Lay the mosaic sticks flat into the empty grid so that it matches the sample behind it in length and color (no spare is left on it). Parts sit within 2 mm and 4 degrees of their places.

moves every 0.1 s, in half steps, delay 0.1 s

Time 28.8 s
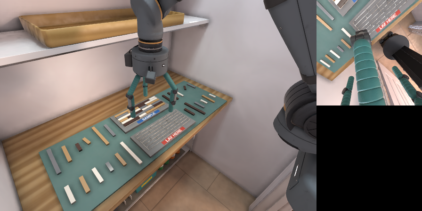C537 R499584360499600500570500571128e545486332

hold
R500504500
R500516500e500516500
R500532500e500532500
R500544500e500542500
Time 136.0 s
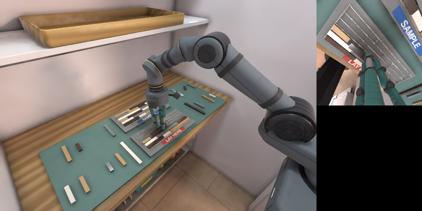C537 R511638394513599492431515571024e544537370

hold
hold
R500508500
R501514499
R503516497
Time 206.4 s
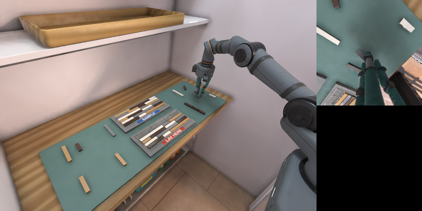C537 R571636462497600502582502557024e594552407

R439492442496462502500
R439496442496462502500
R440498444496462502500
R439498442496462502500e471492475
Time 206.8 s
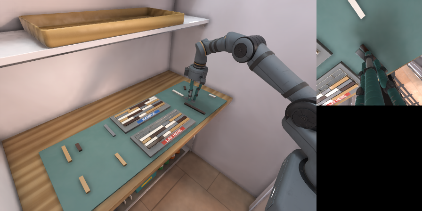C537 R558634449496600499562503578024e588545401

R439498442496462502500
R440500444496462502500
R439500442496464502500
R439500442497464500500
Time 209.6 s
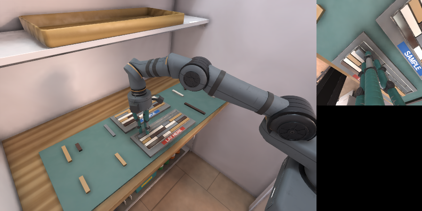C537 R492640387510599490431515571024e535556367

R497508494
R493504493499500501500
R494504497497500503500
R497504500495500506500
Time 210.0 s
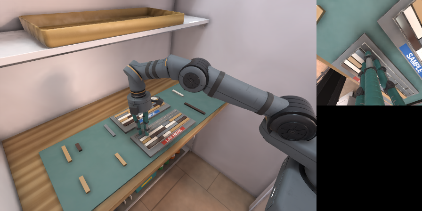C537 R491641386510599489431515571024e534557367

R496504504
R495502506
R497502503506500505500e520490499
R500500500513500512500
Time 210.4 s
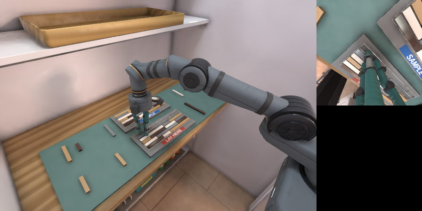C537 R491642387508599487431515571024e535557368

R501500501
R501502501502500504500
hold
hold
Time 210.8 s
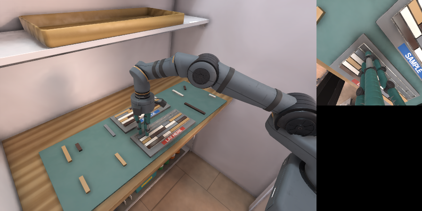C537 R492642387502600492431507572024e541553368

R497502500500500500511
hold
hold
hold
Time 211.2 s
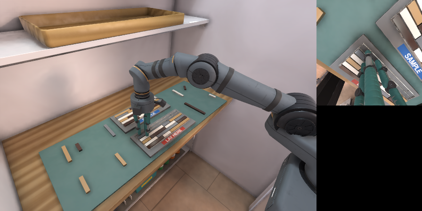C537 R491642387502600492431507572034e540553368

R501500499
R501492499
R501484501
R501486501
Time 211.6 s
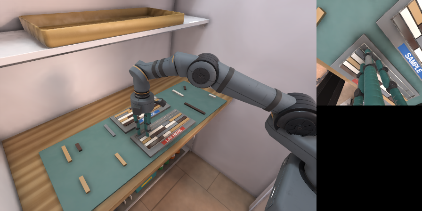C537 R491641387502600492431507572035e540553368

hold
hold
hold
R494490495500508500503
R490480488501516501500
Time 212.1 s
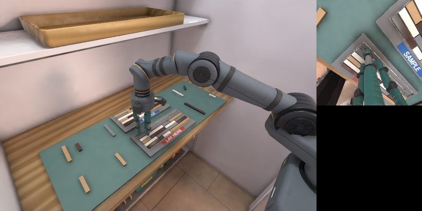C537 R491640387502600492431507572035e541552368

R485482481503526500500
R484488476503534500500
R482496472501536499500
R482498472501538499500
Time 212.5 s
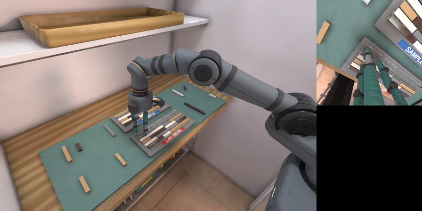C537 R488636383500600494445506584038e540549365

R479498472501538501500
R481500474501536501500
R484500474501536499500
R482500472501538499500e492508482
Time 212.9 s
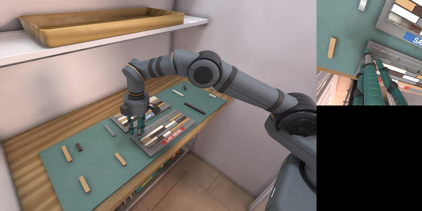C537 R484636377499600495472505596038e539549361

R479500472503538500500
R482500475503536500500
R482500472501536499500
R482502472501538499500
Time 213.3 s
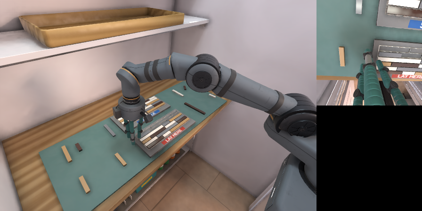C537 R480636371498600497500503600038e536550357

R481502474501538499500
R481500474503536500500
R482500475503536500500
R482500472501536499500
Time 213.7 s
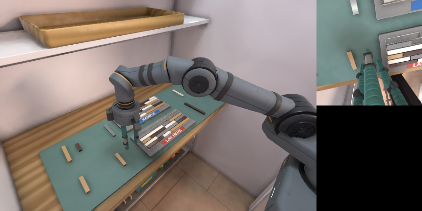C537 R476636365499600498529502596038e533551352

R481502474501538499500
R481504474501536499500
R482506472501536499500
R482508475500536500500
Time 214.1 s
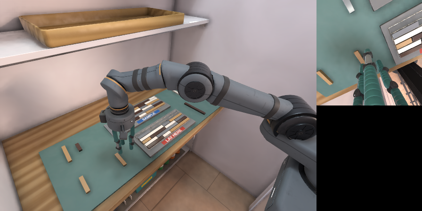C537 R472636359499600499555501584038e529553348

R487512479500528500500
R491514486501518499500
R496510493500510500500e497516497
hold
